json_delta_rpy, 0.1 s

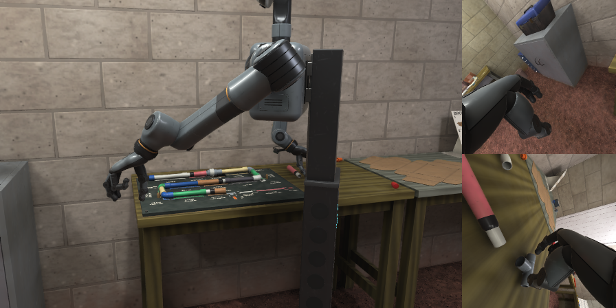R -40 -411 51, -40 36 -84, -78 -61 12, 27, tips 17 16 123, 26 76 125, 6 44 75, -13 40 67. L 385 456 184, 0 1 -100, -99 -14 0, 56, tips 16 -11 123, 27 -83 124, 6 -83 124, -13 -40 67. Base. Camera -176 1362 543, 28 -93 -23, -96 -28 0

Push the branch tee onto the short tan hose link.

{"right": {"position": {"x": 1.2, "y": -1.4, "z": -4.4}, "rotation": {"roll": 2.3, "pitch": 2.5, "yaw": 0.0}, "grip": 0.30}, "left": {"grip": 0.59}}
